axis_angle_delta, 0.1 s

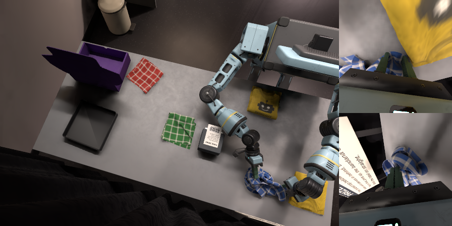R 707 -49 855, 77 41 -50, -44 -23 -87, 1. L 730 123 814, 8 -9 -99, 70 71 -1, 35. Base. Camera 877 -407 2142, -28 -12 -95, -29 96 -4

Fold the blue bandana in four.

right position: 0.1 0.0 -0.1; rotation: 0.01 0.99 0.12 0.1; gripper: 0.0
left position: 0.0 0.0 -0.6; rotation: -0.50 0.86 -0.12 0.5; gripper: 3.5
base: 0.0 0.0 0.0
